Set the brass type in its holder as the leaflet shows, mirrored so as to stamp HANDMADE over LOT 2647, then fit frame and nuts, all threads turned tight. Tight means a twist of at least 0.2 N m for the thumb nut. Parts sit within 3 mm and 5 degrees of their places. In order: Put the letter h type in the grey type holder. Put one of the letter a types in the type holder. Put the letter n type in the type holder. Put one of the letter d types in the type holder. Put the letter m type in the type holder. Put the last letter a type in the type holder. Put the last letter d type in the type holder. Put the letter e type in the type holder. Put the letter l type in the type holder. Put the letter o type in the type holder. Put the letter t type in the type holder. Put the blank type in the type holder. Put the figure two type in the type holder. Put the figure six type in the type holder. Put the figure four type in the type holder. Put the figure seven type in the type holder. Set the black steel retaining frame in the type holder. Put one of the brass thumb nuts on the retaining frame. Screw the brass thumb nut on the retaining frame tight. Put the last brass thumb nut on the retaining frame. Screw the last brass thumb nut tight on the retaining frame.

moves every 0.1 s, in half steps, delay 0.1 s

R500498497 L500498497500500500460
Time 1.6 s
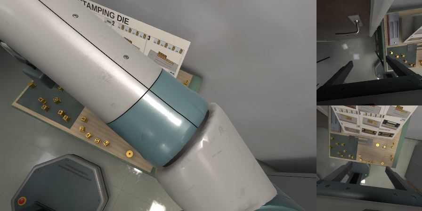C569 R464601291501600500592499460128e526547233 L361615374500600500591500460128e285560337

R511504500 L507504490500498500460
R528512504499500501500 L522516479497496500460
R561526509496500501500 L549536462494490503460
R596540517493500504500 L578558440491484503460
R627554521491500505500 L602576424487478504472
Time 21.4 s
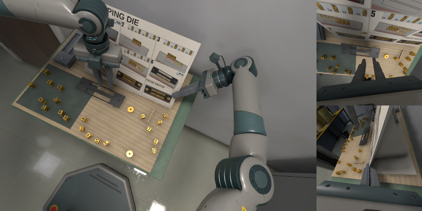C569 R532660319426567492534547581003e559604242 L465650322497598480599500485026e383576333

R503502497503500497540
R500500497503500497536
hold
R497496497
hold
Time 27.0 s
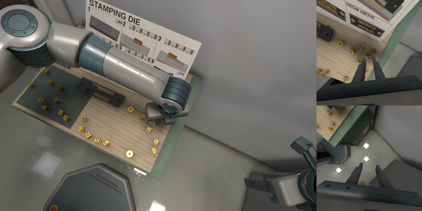C569 R585631240500600500598500518050e588576156 L519664292500600500599500517026e438581314

hold
R497498500
R497498503
hold
R497496503
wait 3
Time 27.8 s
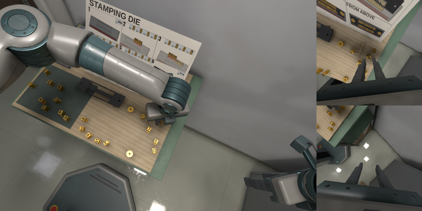C569 R586631241500600500598500518050e588576156 L519664292500600500599500517026e438581314

L496502499500498500500
L496508499500496500500
L496520499
L497530500
L497534500
L497534500
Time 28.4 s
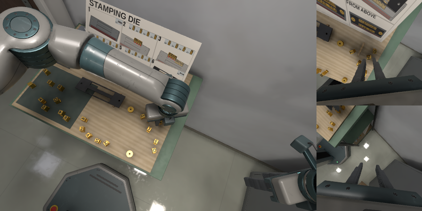C569 R586631241500600500598500518050e589575156 L519667292500600500598500518026e438582314

L499526499
L499518499
L497510497
L496504499501500499474
hold
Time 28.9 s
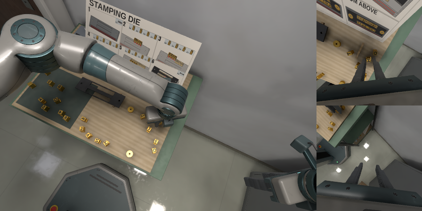C569 R586631241500600500598500518050e589575156 L519672292500600500598500518023e439586313

hold
L497500500500500500500
L497498500
L499486499
R497498500 L499472499
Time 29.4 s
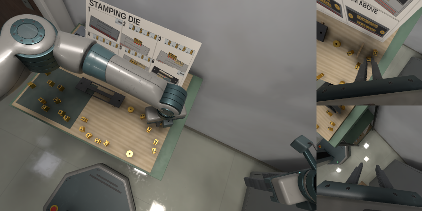C569 R586631241500600500598500518050e588576156 L519672292500600500598500518015e438586314

L499454499
L494444500500502500500e499466504
L482438508500514500500e485462510
L462440517500530500500e465464522
L432448532499556499500e435466540
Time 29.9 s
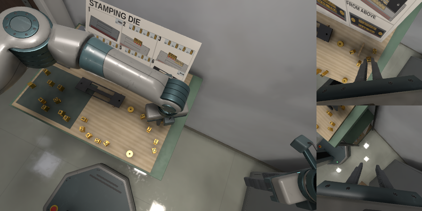C569 R586631241500600500598500518050e589575156 L519664292500600500599500517015e438581314

L405454548500580497500
L386464560500600497500
L375472566500610497500
L371482571499616499500
L369492572497618500500e367500545
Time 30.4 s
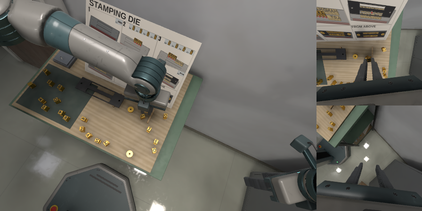C569 R585631241500600500598500518050e589575156 L499656303503600500590497457015e413575327

L369496572497618500500
L369498572497618500500
L371498574496618499500
L372500575496618499500
L374498576497618500500e384504510
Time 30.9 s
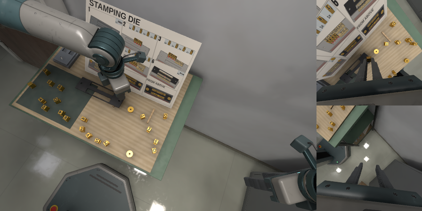C569 R586631241500600500598500518050e589576156 L474655317502600495532495405015e387577333

L375498575497618500500e393502504
L378498575499618501500e401500500
L378498575497618503500e405500496
L381498575497620503500e415504494
L381500578497620503500e420502491
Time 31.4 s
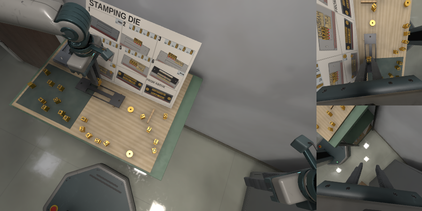C569 R586631241500600500598500518050e588575156 L453655331498600494461493408015e369577333

L391498584497620503500e432500491
L398500594499618504500e440502491
L411500603499618504500e460502493
L426504611500618503500e470500494
L437508617502616504500
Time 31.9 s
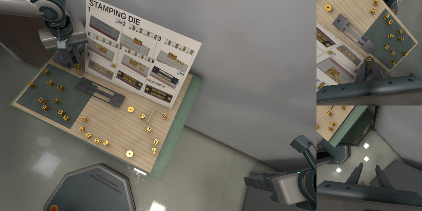C569 R585631241500600500598500518050e588576156 L430656350491600497404490473015e354577331

L449512614502610504500
L458518595503592503500
L467520570501570501500
L479516543501544501500
hold
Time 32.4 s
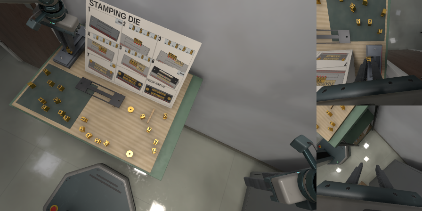C569 R585631241500600500598500518050e588576156 L421659370489599504407488536015e352579331

hold
hold
hold
L499498499501500499500
hold
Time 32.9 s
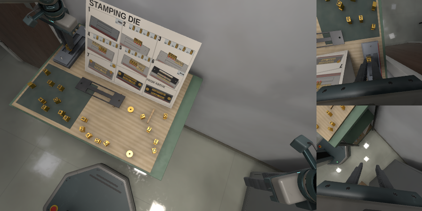C569 R585631241500600500598500518050e588576156 L421660372489599505410488542015e352579331

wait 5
L499498499
hold
hold
L496510499
L494520497
L493528499
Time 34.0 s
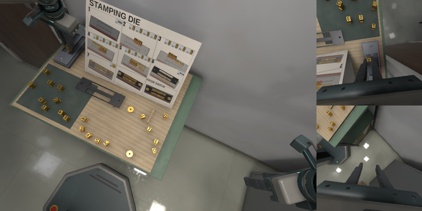C569 R585631241500600500598500518050e588576156 L421660372489599505410488542015e352580331

L496530499
L496524499
L499518499
L500510497
L501506496
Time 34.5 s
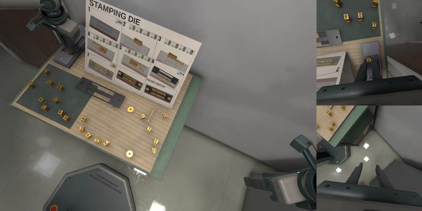C569 R585631241500600500598500518050e588576156 L420666372489599505410488542015e352583331

L503502497
L503502497
L500502497496500493500
L500504497494500486500
L497506497491500480500
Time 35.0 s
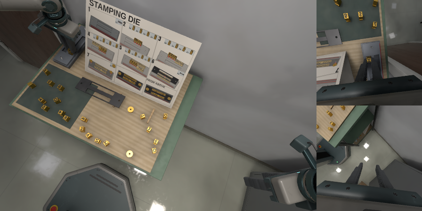C569 R585631241500600500598500518050e588576156 L420667371490599505410489542015e351583331

L496506496492500482500
L494504495494500486500
L494504492e487504496
Le496498499
L496502493
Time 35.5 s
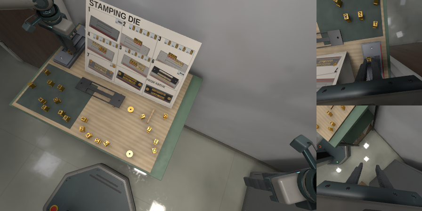C569 R585631241500600500598500518050e588575156 L420668371500600501409500542015e346585329

hold
hold
hold
L499498499500500500500
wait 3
L497498497500500500510
L497500494499500501506
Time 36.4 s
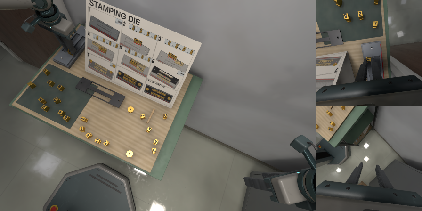C569 R585631241500600500598500518050e588575156 L420668371500600501409500542015e346584329

L497500494497500500500
hold
L497500497
hold
L497492497
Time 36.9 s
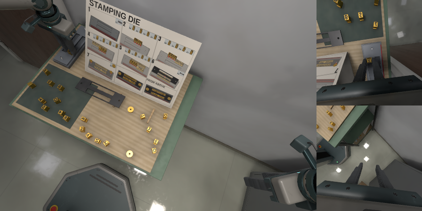C569 R585631241500600500598500518050e588575156 L420668371500600500409500542021e346585329

L499476499
L495462490500500500504
L489460473500504500500
L478464447500506500500
L466470411500512500500
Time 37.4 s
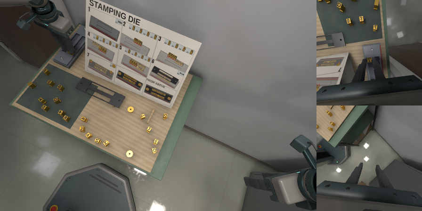C569 R585631241500600500598500518050e588575156 L419663367500600500410500543025e343582328

L454476380500516500500e424486473
L446482356500518500500e415490465
L441488346500520500500e415494462
L439498339497520500500e418502462
L439506339497522500500e424506462
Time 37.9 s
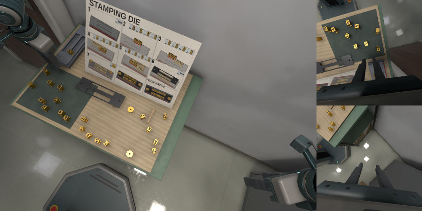C569 R585631241500600500598500518050e588575156 L409659341500600501416499553025e326580321

L441516341497522500500e432508461
L446524356497520500500
L455530381497514500500
L467532415497510500500
L481522450
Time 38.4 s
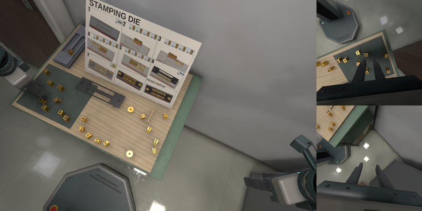C569 R585631241500600500598500518050e589575156 L399664315500600501423500563025e315583315

L491512475
hold
hold
hold
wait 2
L498508496500498500500
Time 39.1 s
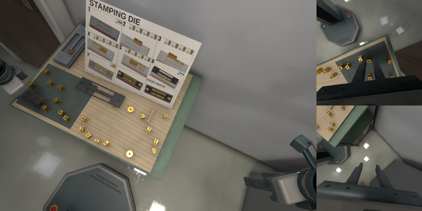C569 R585631241500600500598500518050e589576156 L398666312500600500423500564025e314584314

L497520494
L498528493500496500500
L497530494
L497526497
L499520499
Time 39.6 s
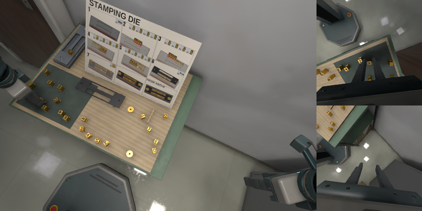C569 R585631241500600500598500518050e589576156 L398670312500600500422500563025e315585314

hold
L499504499500500500475
L499500499
hold
hold
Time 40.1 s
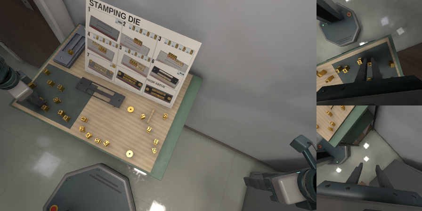C569 R585631241500600500598500518050e589576156 L398672311500600500422500563015e315587314

L499496499
L499486499
L499472499
L499458499
L499446499500498500500
L503442506501488501500
L508442515501470501500
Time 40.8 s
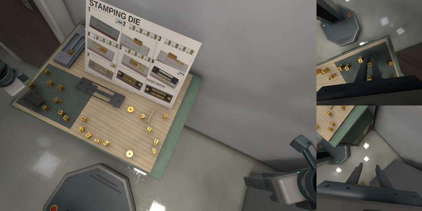C569 R585631241500600500598500518050e589576156 L398666312500600500422500562015e314584314

L514448532500444503500e520474516
L521456547500420503500e529476519
L527466559500402503500e538482524
L530476564502392504500e543486527
L532484568502388504500
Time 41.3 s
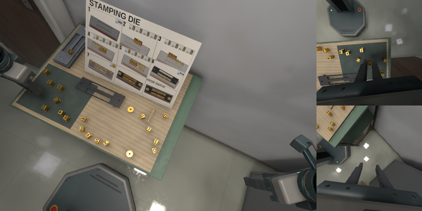C569 R585631241500600500598500518050e589575156 L401657318499600500404499528015e318580316

L532490571502386504500
L534494572502384504500
L532498574500384506500
L531498575499384504500e550500525
L531498575500384503500e547496522
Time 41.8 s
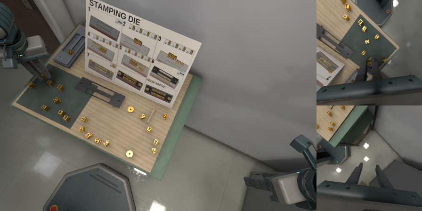C569 R585631241500600500598500518050e589576156 L408655332496600497412495452015e327579321

L528498575499384501500e540494518
L527498577499384501500
L525498578497384500500
L525498578497384500500
L524498577497384500500
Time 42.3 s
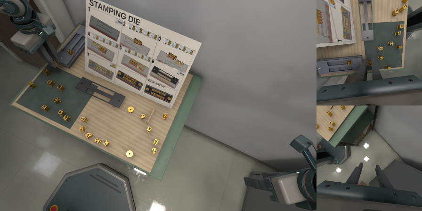C569 R585631241500600500598500518050e589575156 L414655348498600493473492404015e335579325

L522498576497384500500e539500514
L520500576497384500500
L520504576499384499500
L518508574499386499500
L516514570500392497500
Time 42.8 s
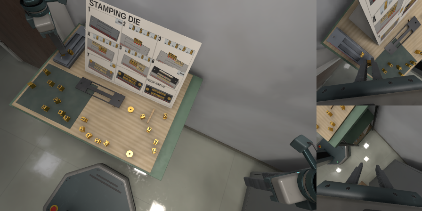C569 R585631241500600500598500518050e588575156 L419656365505599491556490418015e342580328

L513518556500410497500e523510508
L510520542500432497500e517506505
L504514525500458497500e511506502
hold
hold
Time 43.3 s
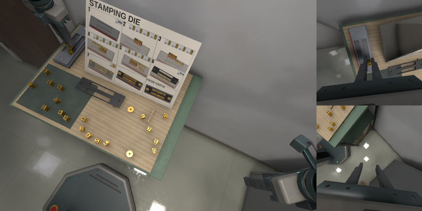C569 R585631241500600500598500518050e588575156 L421659374510599494589488455015e345581329

L499500499
hold
hold
hold
L500508500
L501520501
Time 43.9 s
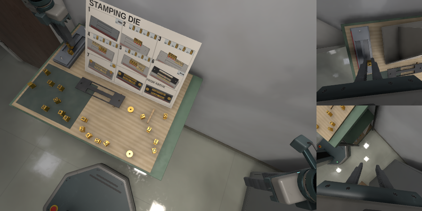C569 R585631241500600500598500518050e588575156 L421660375511599495590488459015e345582329

L501528501
L500530500
L497524500
L497518500
L496510499
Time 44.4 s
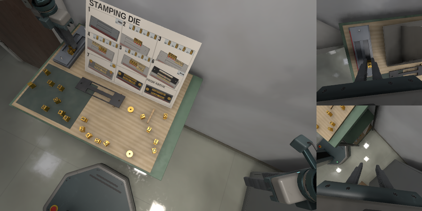C569 R585631241500600500598500518050e588575156 L422665375511599495590488458015e346584329

L494504500
hold
L494500500501500501500
L497502500503500508500
L499504499506500514500
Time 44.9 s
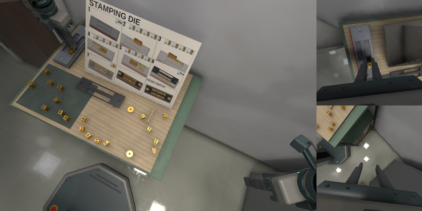C569 R585631241500600500598500518050e588575156 L421666375511599495590488458015e346585329

L500506497508500518500
L501506496509500517500
L498506493
L497504489
hold
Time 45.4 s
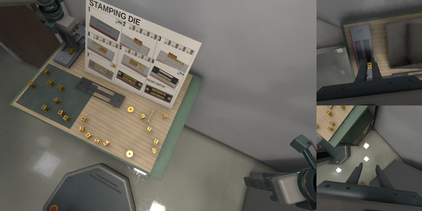C569 R586631241500600500598500518050e589575156 L422668375501600500591499458015e350584330

L496502493
L497502494499500501500
hold
hold
hold
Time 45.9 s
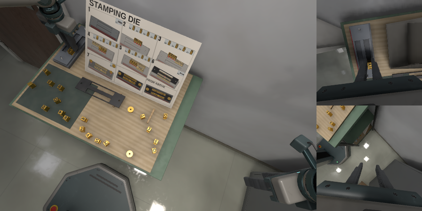C569 R585631241500600500598500518050e588575156 L422668375500600501591500458015e350584330

L499498499500500500500
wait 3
L497498497500500500510
L497498494500500500506
L497500494497500500500
hold
hold
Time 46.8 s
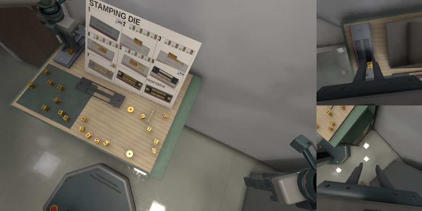C569 R585631241500600500598500518050e588575156 L421668374500600501591500458021e350584330

L499498499500500500500
L499490499
L499476499
L495464490
L488460475
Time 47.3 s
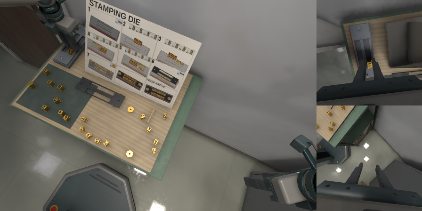C569 R585631241500600500598500518050e588575156 L421666374500600500591500458021e350583330

L480464448
L470470415
L473476382e440486479
L491482360e450488483
L515486350e480490492
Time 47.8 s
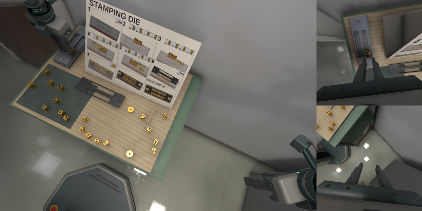C569 R585631241500600500598500518050e588575156 L418660360500600501591500458021e339580327

L543492349497498500500e510496504
L561498349497498500500e542498514
L573498352e563500521
L579500354e576500524
L579498354
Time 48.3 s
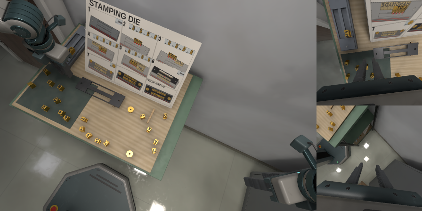C569 R586631241500600500598500518050e589575156 L428659332500600501591501459021e345579329

L579498354499498499500
L579498354
L580500356
L579504357e642510512
L577510359e649512505
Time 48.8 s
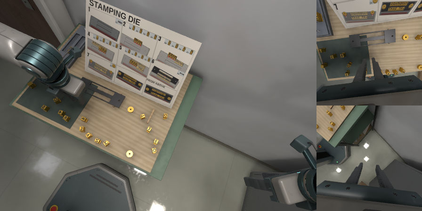C569 R585631241500600500598500518050e589575156 L442659306500600501592500460021e362580333

L575518362497498500500
L568526372
L555532395
L537532425
L520522455
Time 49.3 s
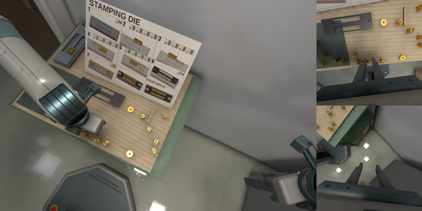C569 R586631241500600500598500518050e589575156 L458664279499600500592501461021e395585332

L508512480
hold
hold
hold
hold
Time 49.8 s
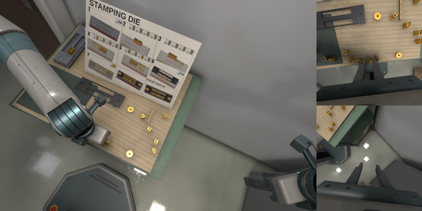C569 R586631241500600500598500518050e589575156 L460666275500600500592500461021e397587331

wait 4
L493502499501496499504
L490506499501494499500
L490512499
L493516499500496500500
L496522499
